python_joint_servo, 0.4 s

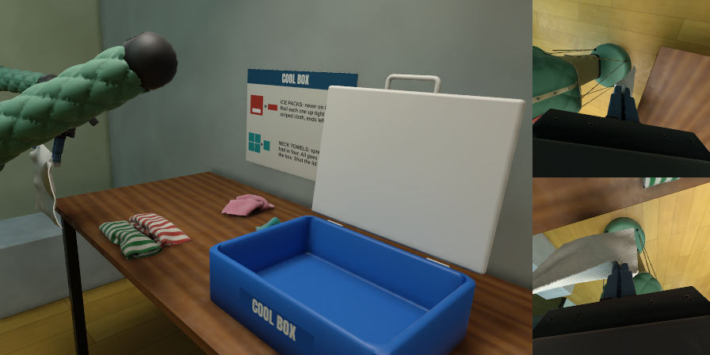R joints 126 41 -106 136 -49 77 94, 429 -71 233, -26 3 -96, -15 -99 1, 3. L joints 116 50 -99 133 128 -93 -18, 462 158 232, -33 5 -94, 93 -15 -33, 3. Torso joints 532. Camera -76 -1317 525, 74 61 -27, 64 -77 3
right.servo_j([2.201, 0.711, -1.846, 2.367, -0.859, 1.337, 1.636])
right.gripper.move(0.003)
left.servo_j([2.029, 0.877, -1.720, 2.321, 2.237, -1.629, -0.313])
left.gripper.move(0.003)
torso.move(0.532)

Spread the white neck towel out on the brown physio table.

right.servo_j([2.116, 0.700, -1.919, 2.399, -0.971, 1.256, 1.650])
right.gripper.move(0.000)
left.servo_j([1.943, 0.875, -1.785, 2.342, 2.145, -1.568, -0.320])
left.gripper.move(0.001)
